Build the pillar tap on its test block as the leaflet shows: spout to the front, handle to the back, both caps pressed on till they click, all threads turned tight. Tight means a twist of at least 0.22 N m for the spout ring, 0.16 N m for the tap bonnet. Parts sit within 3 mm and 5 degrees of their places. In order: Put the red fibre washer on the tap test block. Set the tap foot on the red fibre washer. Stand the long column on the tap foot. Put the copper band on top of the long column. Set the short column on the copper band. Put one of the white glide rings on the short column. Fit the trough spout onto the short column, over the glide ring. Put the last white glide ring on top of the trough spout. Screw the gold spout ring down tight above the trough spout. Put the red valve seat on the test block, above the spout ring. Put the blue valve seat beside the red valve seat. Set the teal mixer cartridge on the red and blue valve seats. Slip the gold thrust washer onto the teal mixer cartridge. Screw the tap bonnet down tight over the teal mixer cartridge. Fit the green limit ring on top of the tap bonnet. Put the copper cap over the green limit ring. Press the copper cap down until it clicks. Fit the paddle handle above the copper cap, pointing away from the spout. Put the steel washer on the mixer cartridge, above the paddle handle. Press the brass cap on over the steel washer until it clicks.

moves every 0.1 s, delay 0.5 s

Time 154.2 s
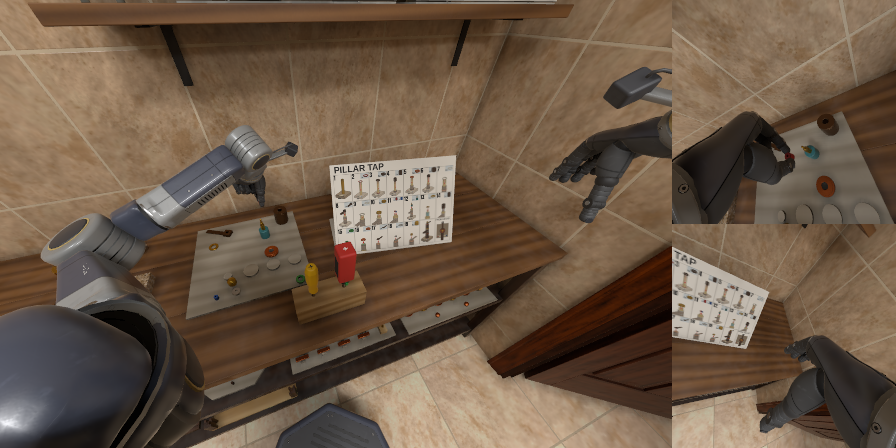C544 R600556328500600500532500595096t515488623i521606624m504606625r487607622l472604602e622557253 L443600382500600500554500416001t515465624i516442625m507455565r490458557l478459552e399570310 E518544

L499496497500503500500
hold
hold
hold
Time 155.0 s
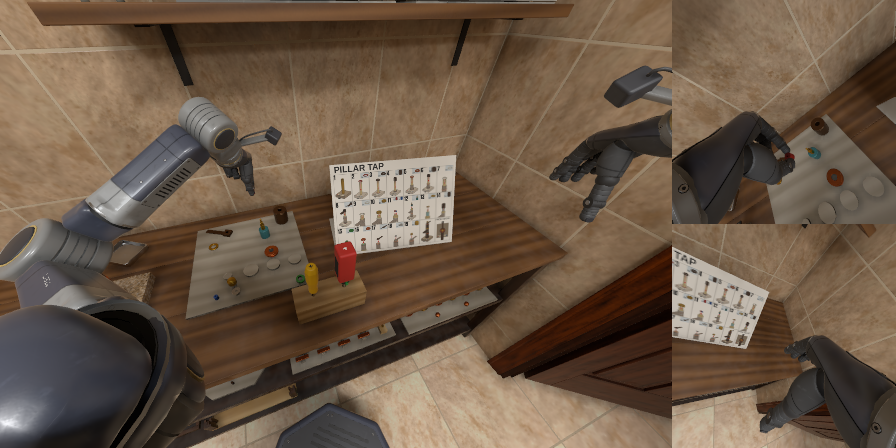C544 R600556328500600500531500595096t515488623i521606624m504606625r487607622l472604602e622557253 L442587377500600500525500403001t515465624i516442625m507455565r490458557l478459552e394567304 E518544

hold
L500499498
hold
B500501501
B498505508
B493513522
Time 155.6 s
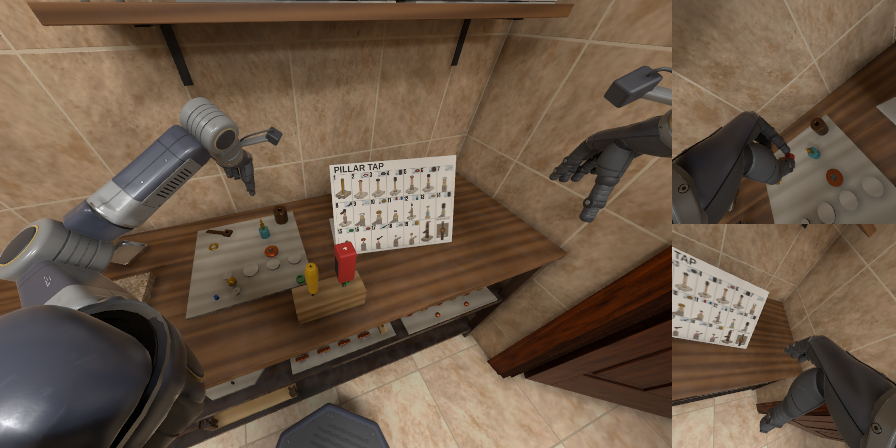C544 R600556328500600500531500595096t515488623i521606624m504606625r487607622l472604602e622557253 L443587377500600500525500403001t515465624i516442625m507455565r490458557l478459552e394567304 E518544

B488522538
B485529551
B482535560
L497500500500500499500 B479539566
B478539568
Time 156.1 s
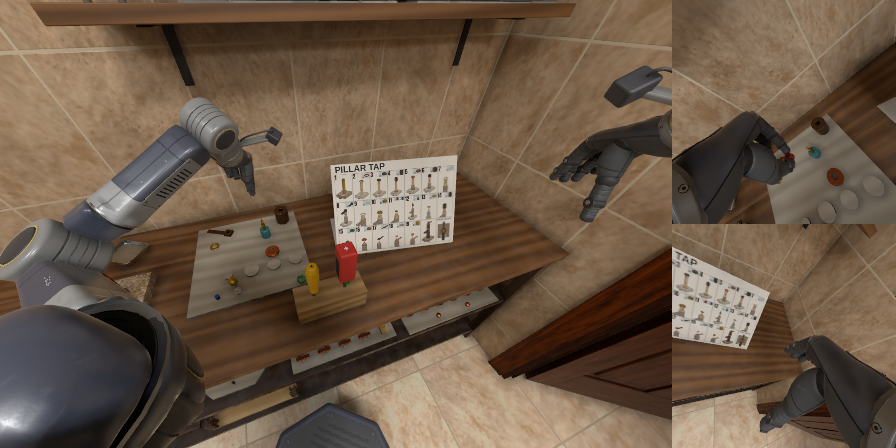C544 R600556328500600500532500595096t515488623i521606624m504606625r487607622l472604602e621557254 L443587377500600500525500403001t515465624i516442625m507455565r490458557l478459552e392567303 E518544

B479537566
L502498497 B481534560
B484529550
B489522538
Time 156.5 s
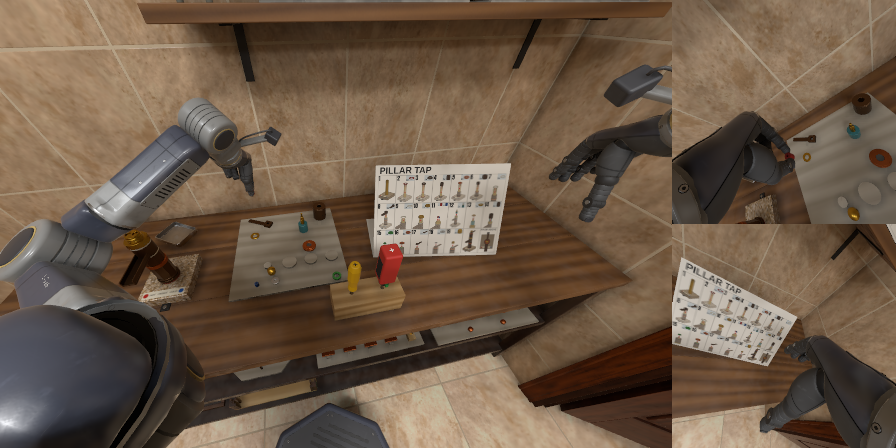C544 R599556328500600500531500595096t515488623i521606624m504606625r487607622l472604602e621556253 L442587376500600500525500403001t515465624i516442625m507455565r490458557l478459552e393567303 E518544

B494513523
hold
hold
hold
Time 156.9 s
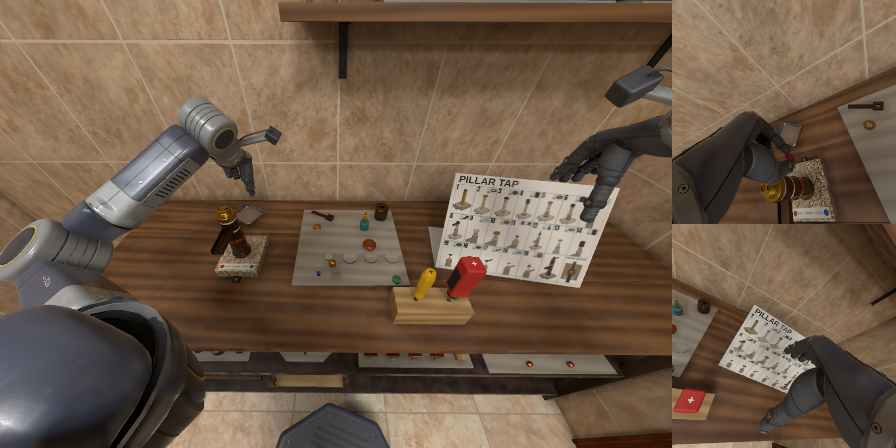C544 R600555328500600500531500595096t515488623i521606624m504606625r487607622l472604602e623556253 L443587376500600500525500403001t515465624i516442625m507455565r490458557l478459552e394567304 E518544

hold
hold
hold
hold
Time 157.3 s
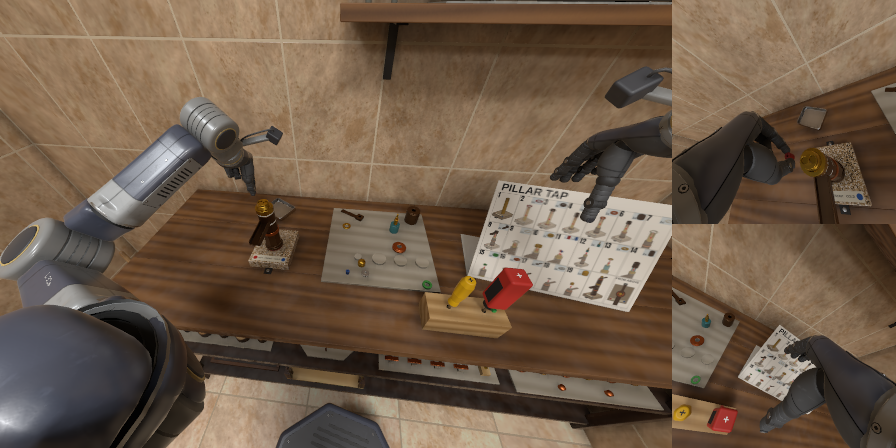C544 R601555328501600500531500595096t515488623i521606624m504606625r487607622l472604602e624557253 L444587377501600500525500403001t515465624i516442625m507455565r490458557l478459552e396567304 E518544

hold
L503504499
L504509498
L503511498
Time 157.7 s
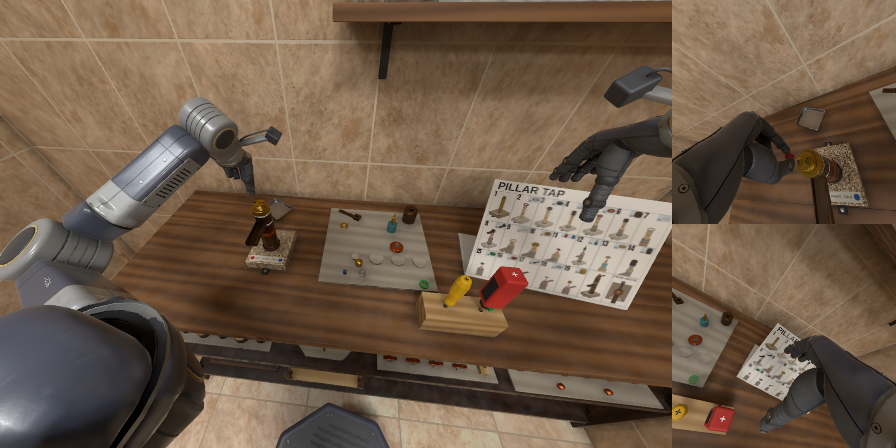C544 R600556328500600500531500595096t515488623i521606624m504606625r487607622l472604602e622557253 L443587377500600500525500403001t515465624i516442625m507455565r490458557l478459552e393567304 E518544

L503509498
L502505499
L501501499
hold
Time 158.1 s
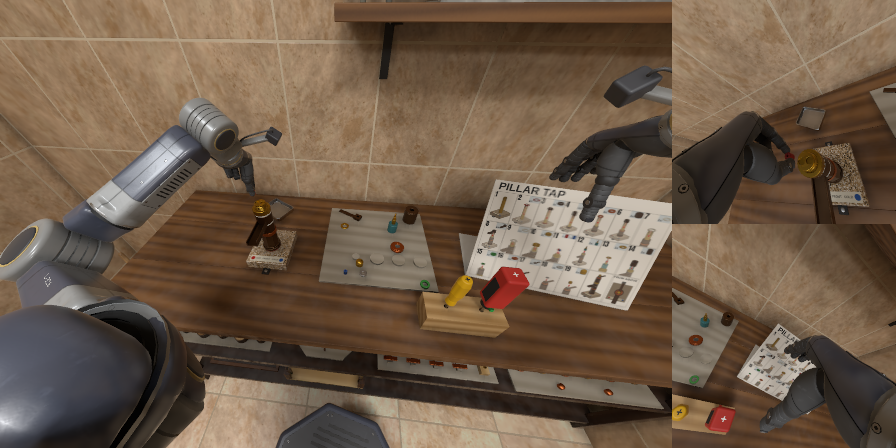C544 R600556328500600500531500595096t515488623i521606624m504606625r487607622l472604602e622557253 L443588377500600500525500403001t515465624i516442625m507455565r490458557l478459552e394568304 E518544

hold
hold
hold
L499499499
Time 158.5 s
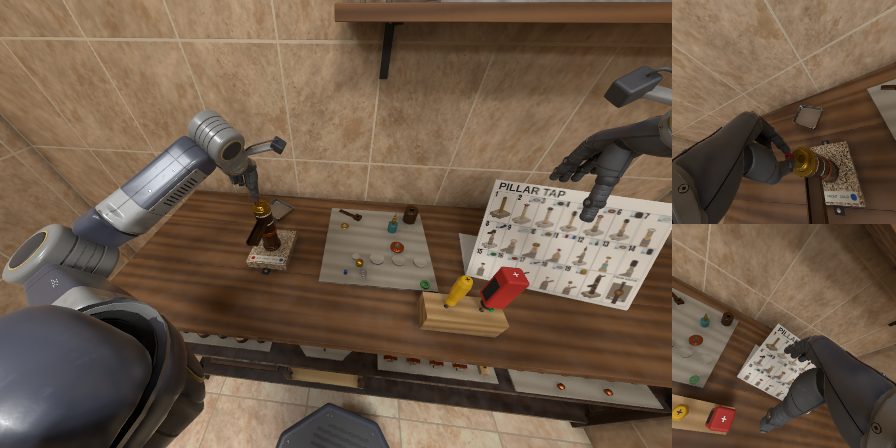C544 R600556328500600500531500595096t515488623i521606624m504606625r487607622l472604602e622557253 L444592376500600500525500403001t515465624i516442625m507455565r490458557l478459552e394570304 E518544

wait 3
L499503498500500501500
L498505497501500502500
L498504497
hold
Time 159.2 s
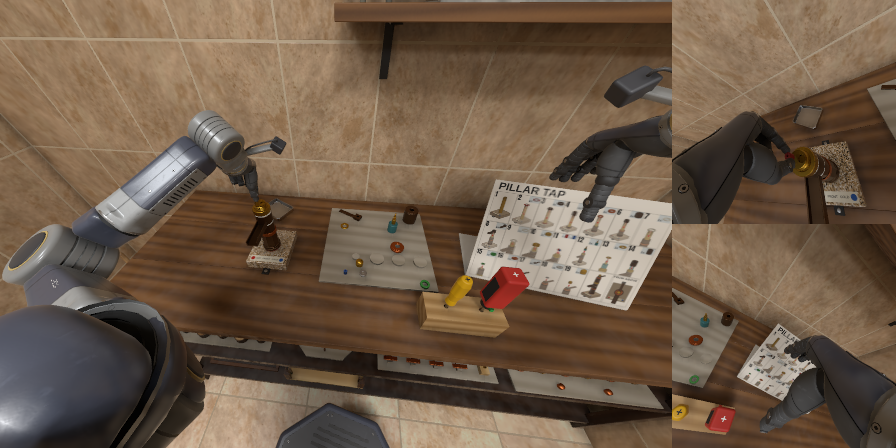C544 R600556328500600500531500595096t515488623i521606624m504606625r487607622l472604602e622557253 L444592376500600500525500403001t515465624i516442625m507455565r490458557l478459552e394570304 E518544

L500499499
hold
hold
hold
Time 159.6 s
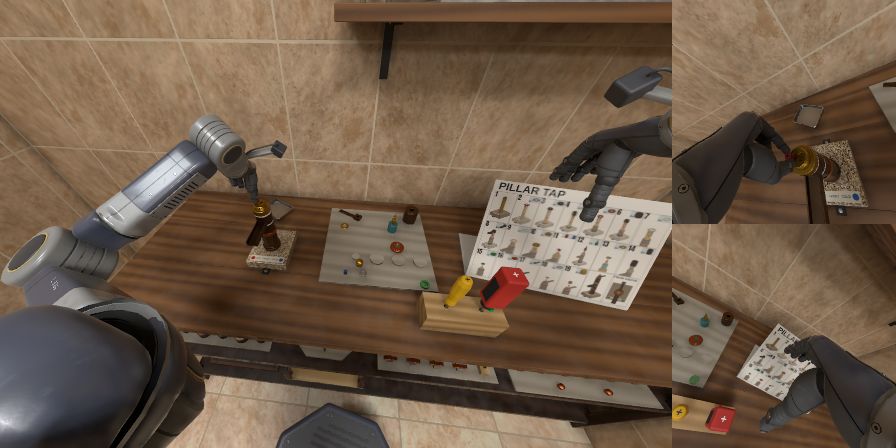C544 R600556328500600500531500595096t515488623i521606624m504606625r487607622l472604602e622557253 L443593376498600501525501403001t515465624i516442625m507455565r490458557l478459552e394571303 E518544

L500500499
L500501499500500501500
L500503499
L500504499
L500503499
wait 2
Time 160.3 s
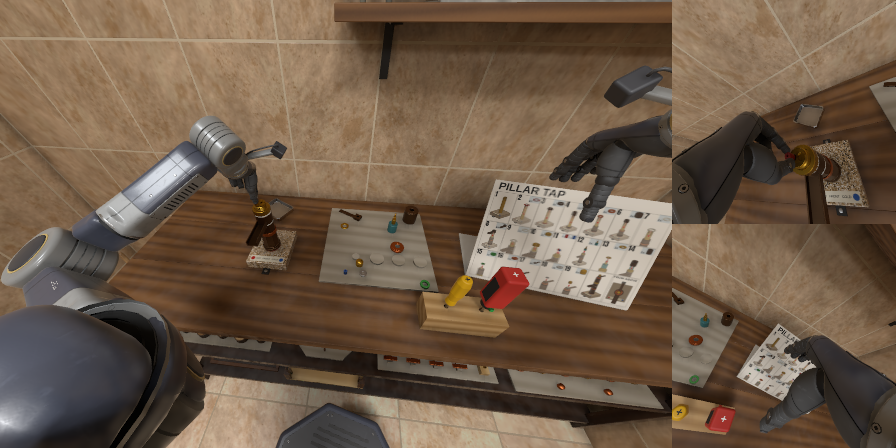C544 R600556328500600500531500595096t515488623i521606624m504606625r487607622l472604602e622557253 L443594376498600501525501403001t515465624i516442625m507455565r490458557l478459552e394571303 E518544

Lt501497499i501504499
Lt500501500i500501500
Lt500502500i500499500
Lt500503500i499497500
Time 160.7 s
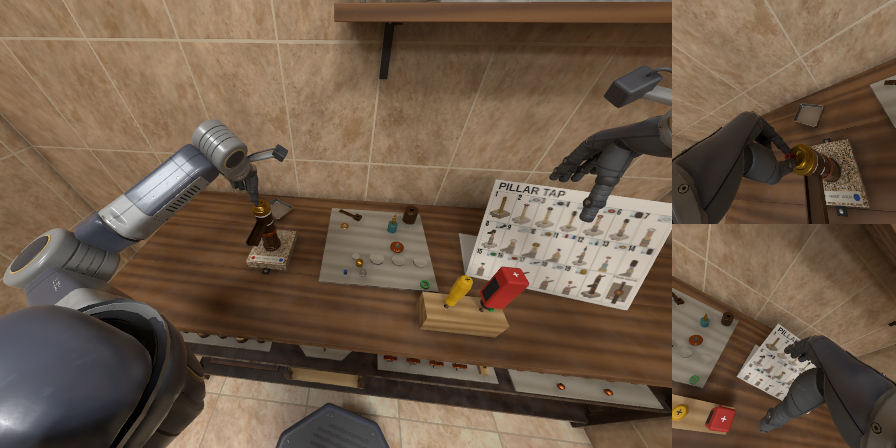C544 R600556328500600500531500595096t515488623i521606624m504606625r487607622l472604602e622557253 L443595376498600501525502403001t515465624i516442626m507455565r490458557l478459552e394572303 E518544

Lt500504500i499496499
Lt500505500
Li500498500
Lt500505501
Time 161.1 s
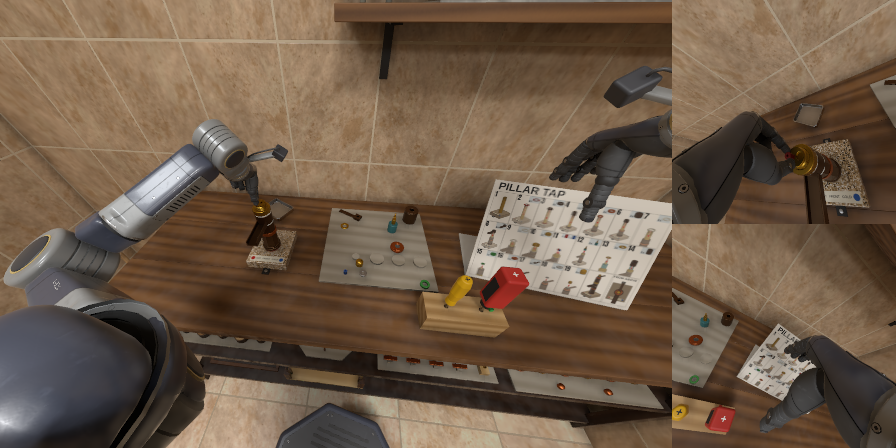C544 R600556328500600500531500595096t515488623i521606624m504606625r487607622l472604602e622557253 L443595376498600501525501403002t515465624i516441626m507455565r490458557l478459552e394572303 E518544

L503496497
L508489495500501500500i500499500
L518494492500503500500t500499500m500502503r500501502l500501502e504493507
L532510487500505500500m500500504r500503504l501503503
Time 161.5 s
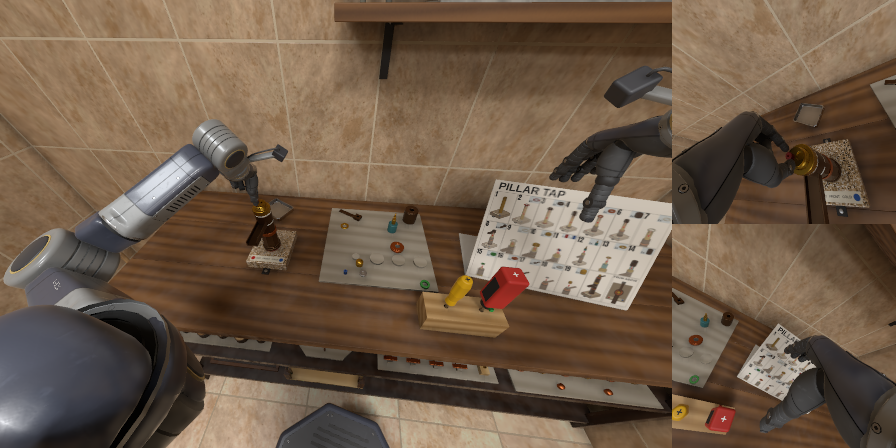C544 R600556328500600500531500595096t515488623i521606624m504606625r487607622l472604602e622557253 L443595376497600501525501403006t515468623i515438625m507455565r490458557l478459552e394572303 E518544

L541522483500505500500m500499504r500502506l501501505
L544526482500505499500m500499504
L544526482500505499500r500499503l500500503e517511515
L543526482500506499500r500500502e519510515
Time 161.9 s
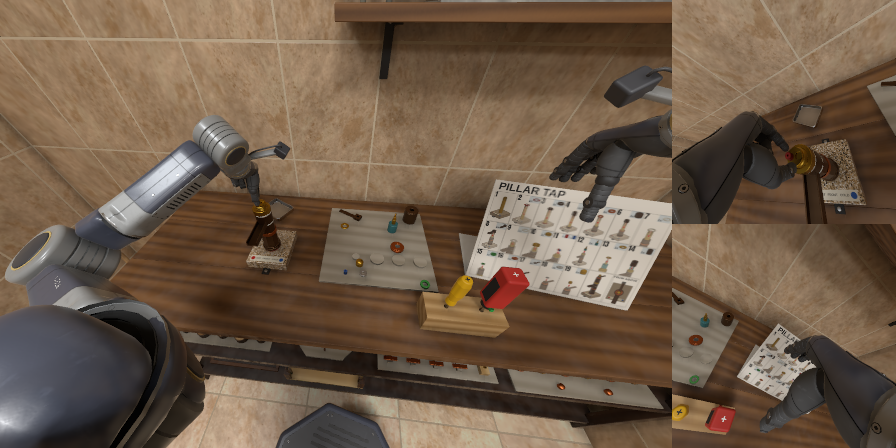C544 R600556328500600500531500595096t515488623i521606624m504606625r487607622l472604602e622557253 L446593375498600501524501403011t515472624i516437626m507455565r490458557l478459552e394571304 E518544

L543526482500506500500m499500502r500500502l500500502e521512516
L544526482499506500500e524513517
L544526482499506499500e526513516
L543526482500505499500m500501501e529513515
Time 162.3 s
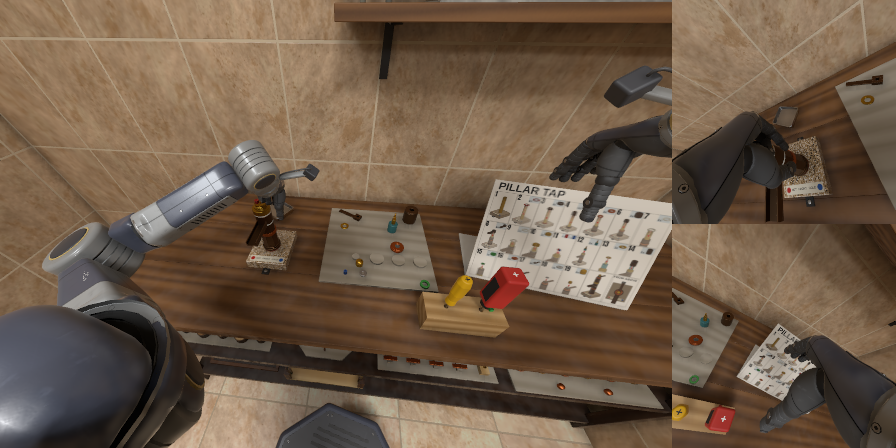C544 R600556328500600500531500595096t515488623i521606624m504606625r487607622l472604602e622557253 L464603368498600501516501401009t515470624i515436626m507455570r490460563l479460557e399575309 E518544

L542526483500505499500e531513514
L541526483500505499500m500501501e531513512
L534525485500505499500m500500501e527512508
L522525490
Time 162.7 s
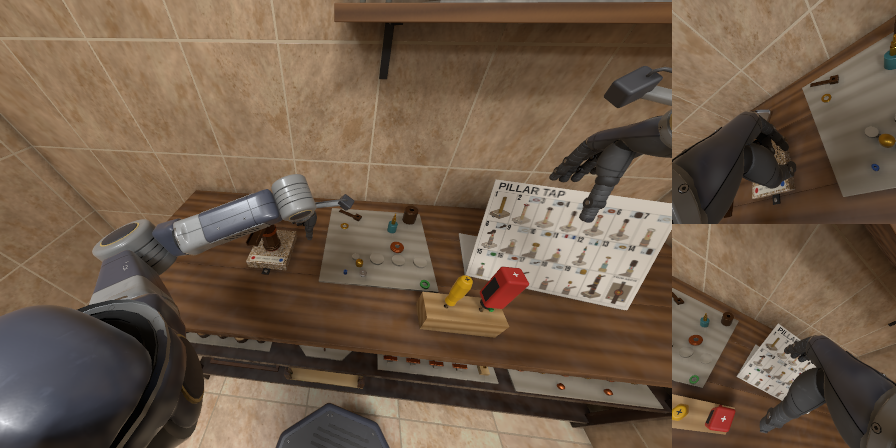C544 R600556328500600500532500595096t515488623i521606624m504606625r487607622l472604602e622557253 L483614360499600500507500400009t515470624i516436626m506455573r490460565l479461559e409579316 E518544

L511524494500502500500
L504521497
L501515499
hold
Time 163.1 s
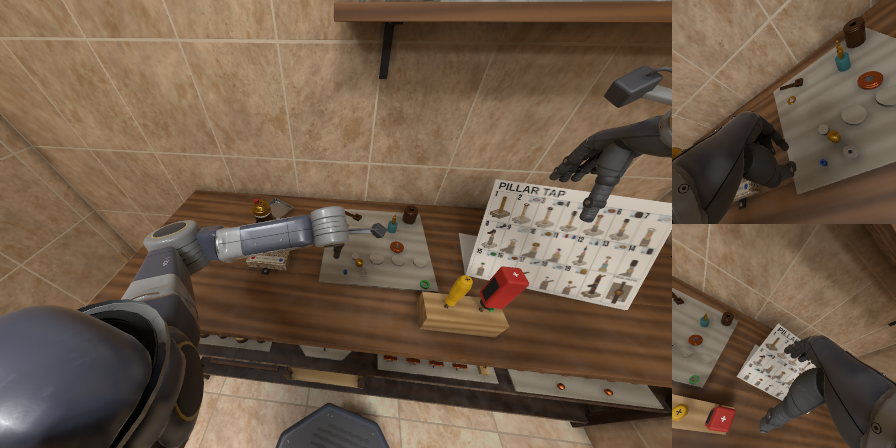C544 R600556328500600500531500595096t515488623i521606624m504606625r487607622l472604602e622557253 L502626353500600500499500400009t515470624i516436626m506457574r490460566l479461559e422585322 E518544

hold
hold
hold
hold
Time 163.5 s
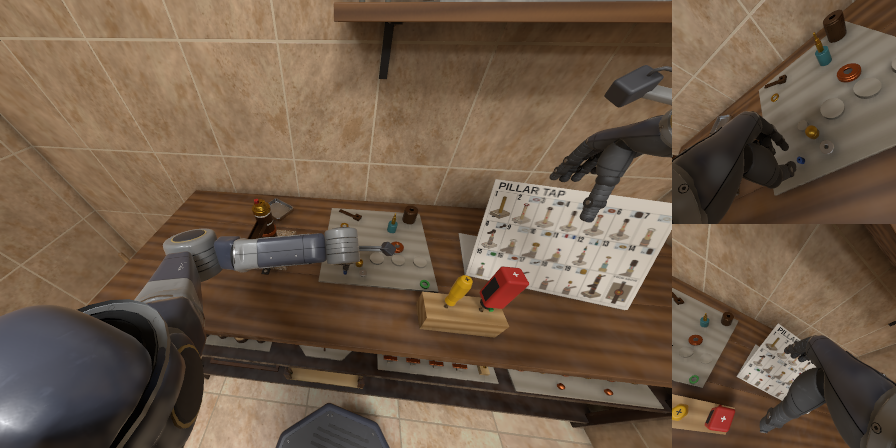C544 R600556328500600500531500595096t515488623i521606624m504606625r487607622l472604602e622556253 L507636351499600500497500400009t515470624i516436626m506456574r490460566l479461559e427590322 E518544

L498500500
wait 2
L500499499
hold
L500501499
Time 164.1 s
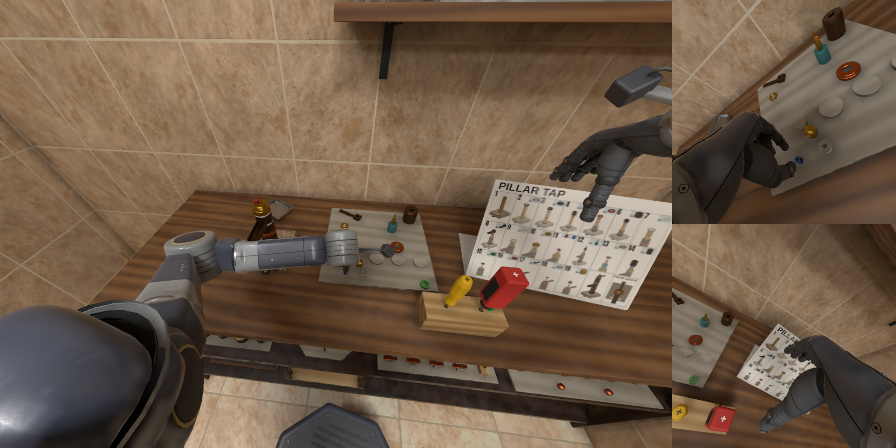C544 R600556328500600500531500595096t515488623i521606624m504606625r487607622l472604602e622557253 L507637351500600500497500400009t515470624i516436626m506456574r490460566l479461559e427591322 E518544

L499508499
L499516499e499505497
L500519499500500499500e500505497
L500517499
L499510499
L499503499
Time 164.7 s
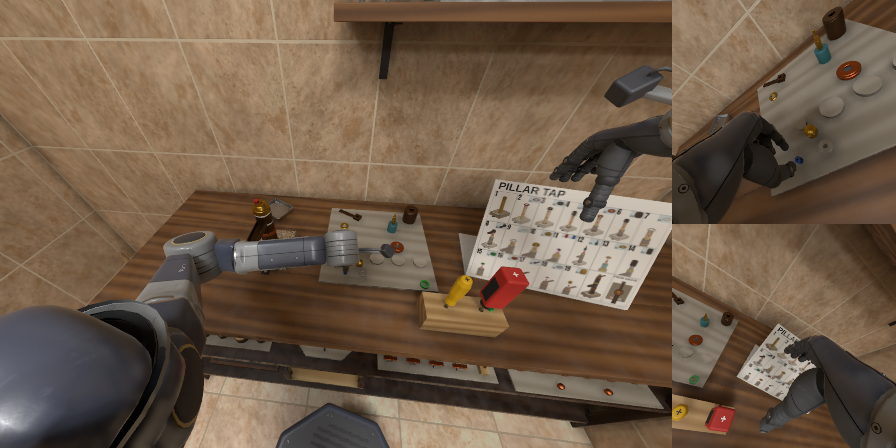C544 R600556328500600500531500595096t515488623i521606624m504606625r487607622l472604602e621557253 L507638351499600500497500400009t515470624i516436626m506456574r490460566l479461559e427591322 E518544

hold
hold
Lt500496500i500504500
Li500505500
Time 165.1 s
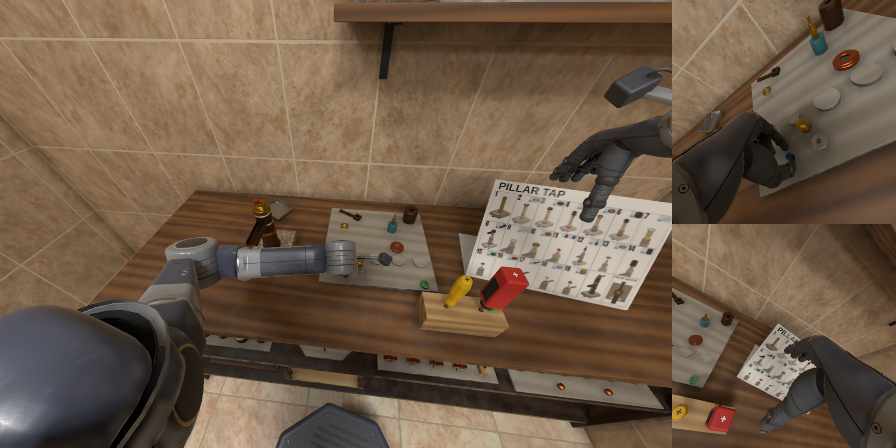C544 R600556328500600500532500595096t515488623i521606624m504606625r487607622l472604602e622557253 L507646351500600500497500400009t515470624i516436626m506456574r490460566l479461559e427594320 E518544

Lt500496500i500506500
Lt500496500i501506500
Lt500496500i501506500
Lt500497499i500504498
Lt501493498i501507497m500500497r500500498l500500498
Lt501493497r500500497
